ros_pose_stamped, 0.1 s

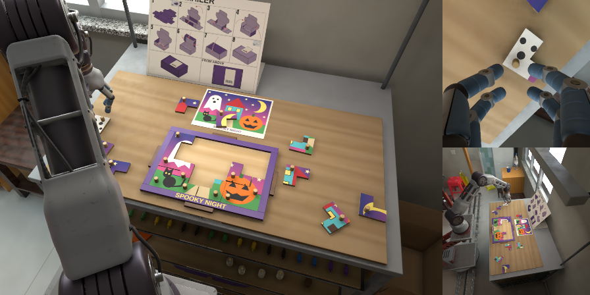R 784 387 944, 1 0 -100, -56 83 0, 31, tips 19 -24 147, 18 24 147, -18 23 147, -18 -23 147. Base. Camera 156 -192 1677, 60 17 -78, 26 -97 -1
pose: {position: {x: 0.7838, y: 0.3871, z: 0.9443}, orientation: {x: -0.295, y: 0.955, z: -0.001, w: 0.003}}
gripper: {position: 0.0313}
thumb: {thumb_x: 0.0186, thumb_y: -0.0238, thumb_z: 0.1466}
index: {index_x: 0.0184, index_y: 0.0235, index_z: 0.1466}
middle: {middle_x: -0.0184, middle_y: 0.0232, middle_z: 0.1466}
ring: {ring_x: -0.0184, ring_y: -0.0234, ring_z: 0.1466}
base: {forward: 0.0000, left: 0.0000, turn_left: 0.000}

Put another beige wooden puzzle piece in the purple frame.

pose: {position: {x: 0.7838, y: 0.3871, z: 0.9383}, orientation: {x: -0.291, y: 0.957, z: -0.001, w: 0.003}}
gripper: {position: 0.0294}
thumb: {thumb_x: 0.0186, thumb_y: -0.0218, thumb_z: 0.1466}
index: {index_x: 0.0184, index_y: 0.0215, index_z: 0.1466}
middle: {middle_x: -0.0184, middle_y: 0.0212, middle_z: 0.1466}
ring: {ring_x: -0.0184, ring_y: -0.0214, ring_z: 0.1466}
base: {forward: 0.0000, left: 0.0001, turn_left: 0.000}
